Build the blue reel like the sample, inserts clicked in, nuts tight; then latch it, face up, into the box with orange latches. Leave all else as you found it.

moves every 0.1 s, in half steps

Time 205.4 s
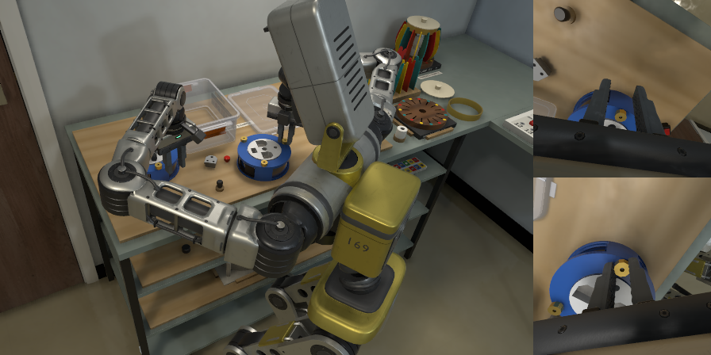C542 R531701513500600500588500453018e598647540 L458694468500600500428500431030e448645397

R500502500500576500500
R500502500500542500500
R500502500500514500500
hold
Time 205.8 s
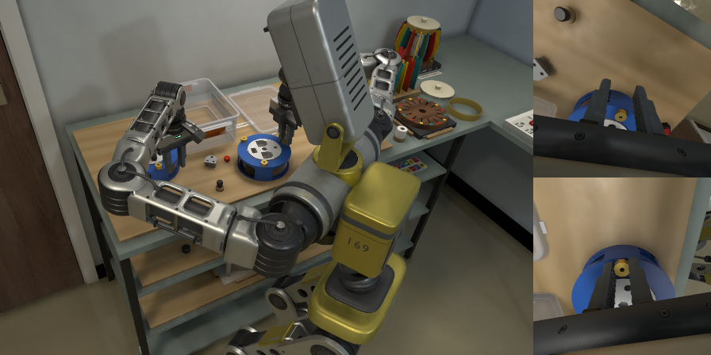C542 R531701513500600500566500425018e598648540 L458694469500600500428500431030e448645397

hold
R500502500500500500510
R500502500500500500508
hold
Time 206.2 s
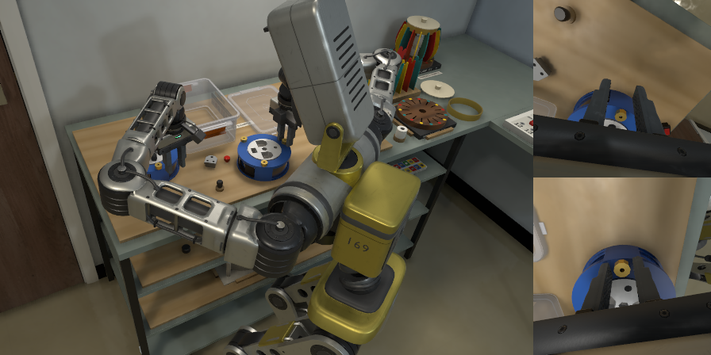C542 R531701513500600500566500425026e598648540 L458694469500600500428500431030e448645397

hold
R500500500500484500500
R500500500500456500500
R500500500500428500500e498494499
